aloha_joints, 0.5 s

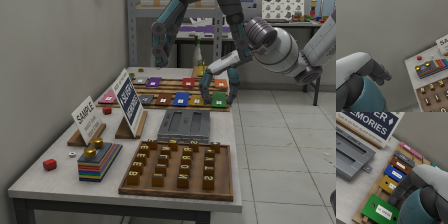R joints 45 39 -37 137 15 -94 50, 556 -126 25, 3 1 -100, 100 3 3, 48, tips 21 24 153, 30 92 155, 6 92 155. L joints 61 95 -23 127 72 -70 50, 580 469 291, 0 0 -100, -98 -20 0, 119, tips 22 14 152, 30 -130 154, 6 -130 154. Torso joints 440. Base. Camera 545 1114 415, 14 -93 -34, -99 -15 0
[1.061, 1.661, -0.409, 2.215, 1.265, -1.230, 0.870, 1.00, 0.022, 0.014, 0.152, 0.030, -0.130, 0.154, 0.006, -0.130, 0.154, 0.780, 0.675, -0.647, 2.383, 0.270, -1.636, 0.875, 0.40, 0.021, 0.024, 0.153, 0.030, 0.092, 0.155, 0.006, 0.092, 0.155, 0.440, 0.000, 0.000, 0.000]

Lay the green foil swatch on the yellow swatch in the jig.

[1.061, 1.659, -0.408, 2.215, 1.265, -1.232, 0.869, 1.00, 0.022, 0.014, 0.152, 0.030, -0.130, 0.154, 0.006, -0.130, 0.154, 0.782, 0.674, -0.647, 2.380, 0.274, -1.640, 0.874, 0.25, 0.021, 0.029, 0.153, 0.030, 0.089, 0.154, 0.005, 0.089, 0.154, 0.440, 0.000, 0.000, 0.000]
